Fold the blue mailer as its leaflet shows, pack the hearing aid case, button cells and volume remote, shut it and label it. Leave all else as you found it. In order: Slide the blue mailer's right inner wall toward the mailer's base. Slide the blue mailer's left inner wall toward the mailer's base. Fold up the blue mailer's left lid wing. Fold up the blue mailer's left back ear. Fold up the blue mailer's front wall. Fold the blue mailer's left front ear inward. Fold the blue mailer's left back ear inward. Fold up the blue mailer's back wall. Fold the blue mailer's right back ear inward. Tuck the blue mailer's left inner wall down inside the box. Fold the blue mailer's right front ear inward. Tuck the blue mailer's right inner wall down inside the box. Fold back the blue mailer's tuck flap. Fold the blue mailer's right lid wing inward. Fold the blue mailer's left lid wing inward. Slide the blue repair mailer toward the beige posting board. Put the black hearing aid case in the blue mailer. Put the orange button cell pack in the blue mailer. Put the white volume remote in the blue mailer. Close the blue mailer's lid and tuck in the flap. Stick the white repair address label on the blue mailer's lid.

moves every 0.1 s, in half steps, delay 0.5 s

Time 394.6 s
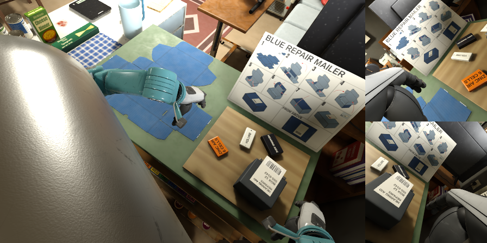C560 R581642259500600500577500564096t515488623i521606624m504606625e567636183 L516638336500600500423500436096t515512623i521394624m504394625e440625351

hold
B499503501
B496510505
B493521509
B489532514
B486541518
B483548521
B481553523
B479558525
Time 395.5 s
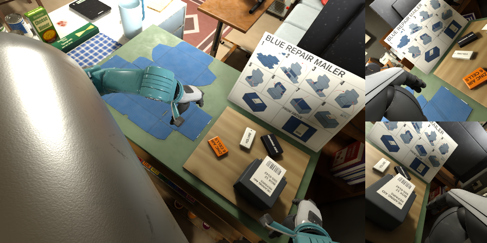C560 R578642261500600500576500565096t515488623i521606624m504606625e566636185 L513638338500600500424500435096t515512623i521394624m504394625e438625352

B478561527
B478562528
B478561527
B479559526
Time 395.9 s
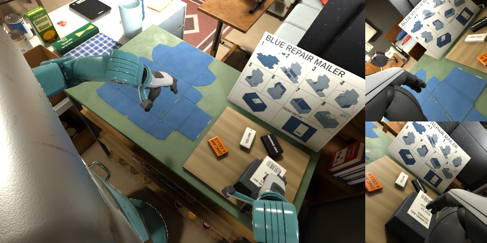C560 R562642275500600500573500569096t515488623i521606624m504606625e553636199 L493638349500600500427500432096t515512623i521394624m504394625e416625359

B481554524
B483548521
B485541518
B488532514
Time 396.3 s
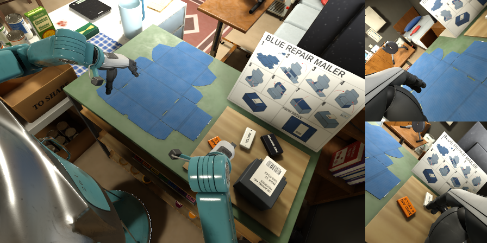C560 R530642299500600500566500575096t515488623i521606624m504606625e531636220 L454638366500600500434500425096t515512623i521394624m504394625e382625368

B492522510
B496512506
hold
hold
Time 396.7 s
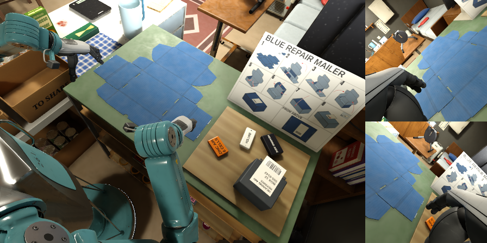C560 R504642316500600500561500579096t515488623i521606624m504606625e510636238 L424638377500600500439500421096t515512623i521394624m504394625e350625374

hold
hold
hold
R527514531504500496500t500501500i500499500 L521516537504500496500t500499500i500501500
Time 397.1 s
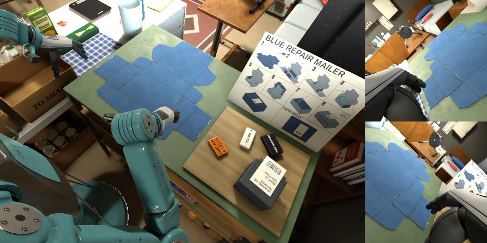C560 R494642321500600500559500581096t515488623i521606624m504606625e500636245 L412638381500600500441500419096t515512623i521394624m504394625e335625376

R556530563510500494500t500507502i500495501m500497500 L542534573510500494500t500493502i500505501m500503500
R570538578512500492500t500501500i500496501m500498500 L550544591512500492500t500499500i500501500m500502500
R568536578512500492500t500505501i500495501m500495500 L552544593514500490500t500495501i500505501m500505500
R568536576514500490500t500504500m500495500 L550542593514500490500t500496500m500505500
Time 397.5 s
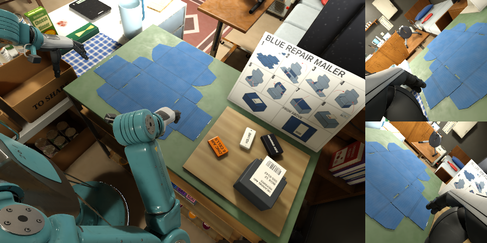C560 R495642321500600500559500581096t515488623i521606624m504606625e500636245 L413638380500600500441500419096t515512623i521394624m504394625e336625376

R568536576514500490500t500506500i500495500m500495500 L550542591514502490500t500494500i500506500m500505500
R568538578514500490500t500504500m500495500 L550542591514502490500i500504500m500505500
R568536578514500490500t500505500i500497500m500495500 L550542593514500490500t500496501m500502500
R568536578514500492500i500497500m500495500 L552542593514500490500t500484501i500509501m500506500e542502503
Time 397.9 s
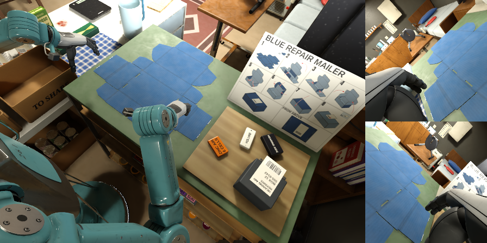C560 R506648333504600505559493581096t515492624i521601625m504604625e499636246 L421645395504600506441507419096t515508624i521397625m504396625e336626375

R568536578514502492500t500505500m500499500 L552542591514500490500t500495500i500505500
R568536578514502490500t500516501i500490501m500495500 L552542591514500490500m500505500
R568536576514500490500t500504500i500497500m500495500 L550542593514500490500t500501499i500502499m500505500
R570536576514500490500i500498500m500495500 L552542593514500490500t500499500i500501500m500501500
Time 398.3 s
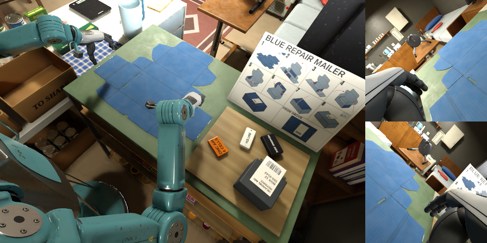C560 R520656350511598514558482580083t515498624i521595626m504597625e498636253 L432653414511598515442518421084t515502624i521404625m504403625e341628375

R564534572514500490500t500498499i500503499m500499500 L548540585514500490500t500487500i500508500m500504500
R539522547t500507500i500497500m500498500 L531526553t500498500i500502500m500501500
R514508518t499500500i500501500m500499500 Lt500491500i500507500m500505500
Rt500497500i500499500m500498500 L500498502t500506500i500497500m500501500
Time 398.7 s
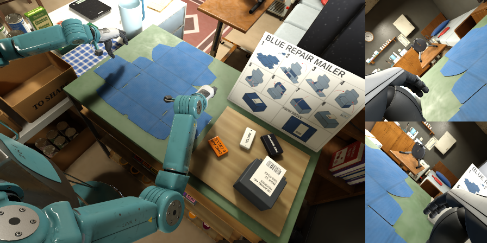C560 R533662364516596521558474577071t515506625i521591626m504594625e497635265 L441661431516596522443527422071t515495625i521410626m504408625e352628375

Rm500499500
hold
hold
hold
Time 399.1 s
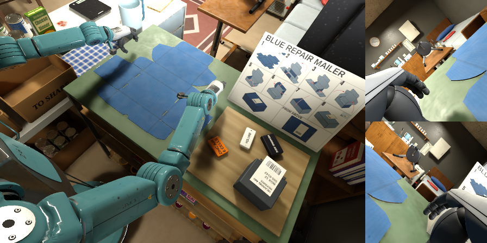C560 R546669378521594528556465575063t515510624i521588626m504589625e495629278 L451669448521593529445536425060t515489625i521415625m504411625e367625375

L502500500
hold
hold
hold
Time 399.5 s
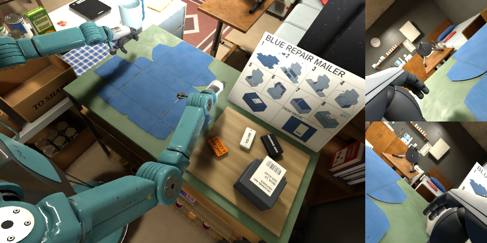C560 R546668378522593529556464575066t515506624i521588626m504588625e495629279 L451669448522593530445537425066t515494625i521413625m504413625e367625375

R498510500 L498510498
R498520498 L498520496
R498526496 L496526496
R498522498502500500500 L498522496
R498514498 L498514496
hold
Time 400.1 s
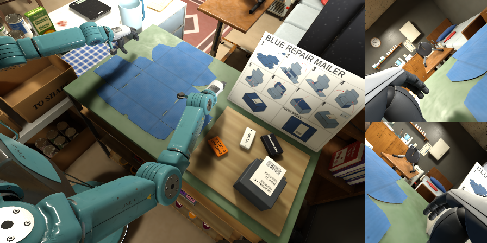C560 R546669378522593529556464575067t515506624i521588626m504588625e495629279 L451669448522593530445537425066t515494625i521413625m504413625e367625375

R500508500
hold
Lt500503499
R498506496t501498500 L498506498
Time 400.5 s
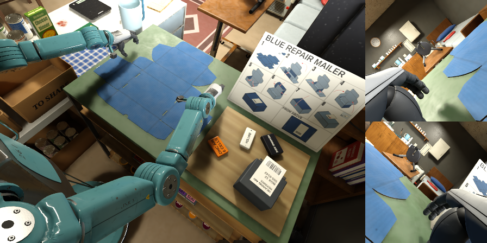C560 R545673378522593529556464575066t515506624i521588626m504588625e493630279 L451673447522593530445537425066t515494625i521413625m504413625e368627374

R492504488498500502500 L492502490
R477502471496500502500t501497500 L481500478498500502500t501504500
R463502451494500502500t501496500e504530440 L471500465496500504500t501504500
R452502437496500504500t500496500e504534424 L463500451496500504500t501504500e438518496
R446504427496498504500 L454502439496500502500t500502500
R440504424494498504500 L448504433494500502500
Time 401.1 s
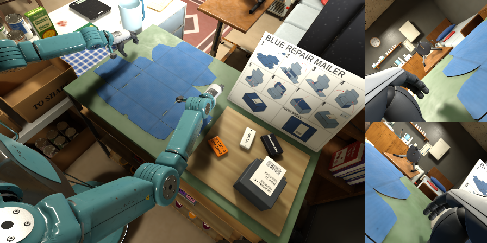C560 R545673377521593529556464575065t515507624i521588626m504588625e493631278 L451673447522593529445537425064t515492624i521413625m504413625e367627373

R438504424494500504500 L448504433494500504500t500500501
R440504426494500504500 L448502435494500504500t499500501
R442504423494498504500 L448502435494498504500
R448504431494498504500 L450504435494498504500t499500500
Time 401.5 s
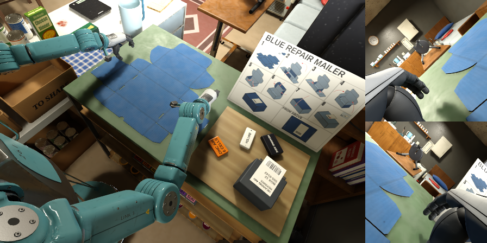C560 R538673368519594527556467576066t516506624i521588626m504588625e494636267 L445673440520594528444534424067t516495624i521413625m504413625e358631373

R459502445t499498500 L452504437
R475502465 L457502445496500502500e448498485
R488502484 L467502455e460494491
L479502471t500501499
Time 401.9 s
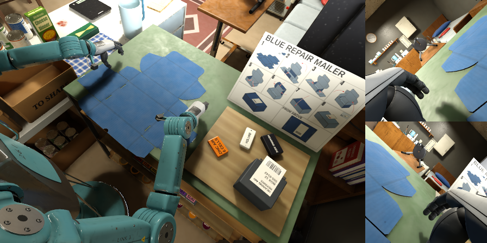C560 R525673353517596524557471577067t516506624i521588626m504588625e492642251 L434673426518595524444530423067t516495625i521413625m504413625e343635369

Rt500499500 L492502486
hold
hold
R484474498498488500500t500497500i500502500m500503500 L502480508498498500500
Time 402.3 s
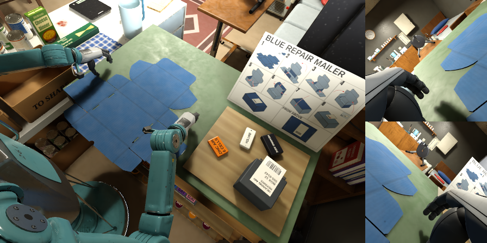C560 R517674342515596522557474578068t515505624i521588626m504588625e490644239 L425673414516596522444527422066t515493625i521413625m504413625e331636365

R462450495496472498500t500495500i500504500m500504500 L504462516494494500500t501501501
R432460484494454498500t500495500i500505500m500505500 L508464516484488496500t500500501
R403492470490440498500t501498500e539460459 L514478512472480493500
R389506465488432498500t501497500i500504500m500504500e537458461 L518486512458468489500t500499500
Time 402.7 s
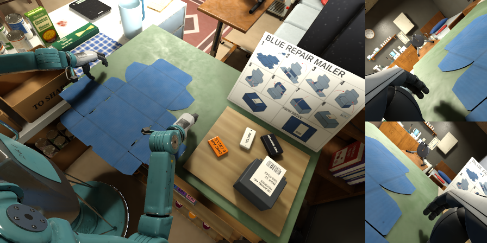C560 R516674341515597521557474578068t515505624i521588626m504588625e490644239 L421674409516596521444526422066t515494624i521413625m504413625e328636364

R387508463488430498500t500497500i500504500m500504500 L520488511446456485500
R385508465488428500500t500495500i500505500m500505500 L524492511432446484500
R385508465486428500500t500497500i500503500m500503500 L526496511424442482500
R387506465486430500500t500495500i500504500m500505500 L524498509432446484500
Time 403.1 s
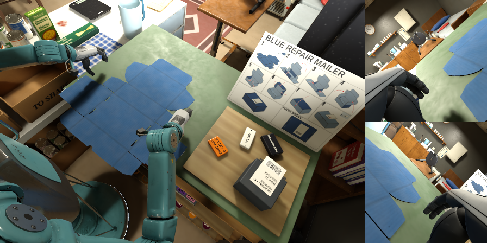C560 R508667339512597521541476588076t515501625i521592626m504592625e494640236 L422668411516597516447522418067t515495625i521413625m504413625e330634367

R387506465488430500500t500497500 L518500506442454485500
R383506465488430500500t500495499i500504499m500505500 L516502504448458487500
R385510467488430500500t500498500 L516502506448458487500
R397522471488436500500t500496499i500504499m500504500 L516504506448458487500
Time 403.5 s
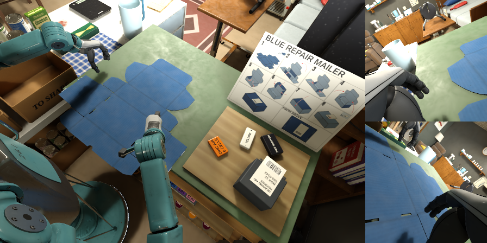C560 R484669332505599516493484598085t515497624i521597626m504597625e501632230 L426666412525596485476491403066t515494625i521413625m504413625e342635369

R415532476490448500500m500503500 L516504504448458487500
R450524485494470500500 L520504499442452485500
R482512494498488500500 L524504499436448484500
R498512498 L524506497440454486500
